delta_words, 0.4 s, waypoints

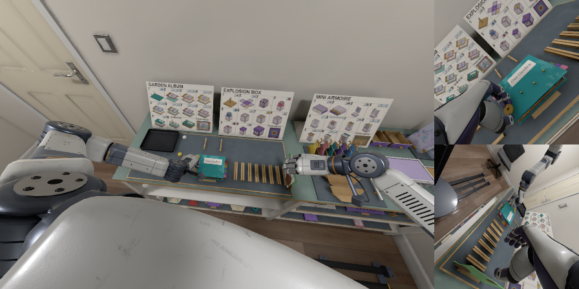R 326 548 252, 6 93 35, -99 2 11, 60, tips 15 9 125, 21 84 125, 4 84 125, -12 85 122, -27 87 109. L -119 703 333, -1 100 0, -29 0 -96, 18, tips 15 -30 124, 23 -63 125, 5 -63 124, -10 -40 59, -21 -40 53. Base. Head 21 55. Camera 770, 0 82 58, 100 0 0

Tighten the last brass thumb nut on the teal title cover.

R right 0 close 1t500500500i500500500m500500500r500500500l500500500 L right 1 cw 49 close 15t501486496i499508497m500507497r500498497l500499498 B500500500 E500500
